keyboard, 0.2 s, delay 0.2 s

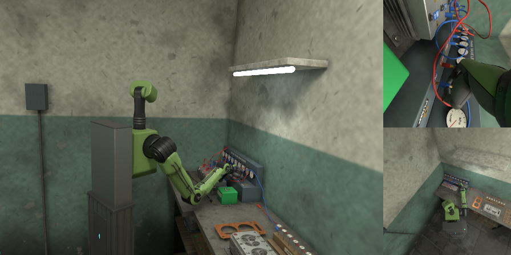R 375 579 1580, 88 47 6, -2 -7 100, 1, tips 17 35 106, 18 57 108, 7 45 63, -10 43 56. Base. Camera 1513, 1 16 99, 100 -5 0

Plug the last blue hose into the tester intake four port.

> f6 s1 i2 x1 thumb 0 0 -1
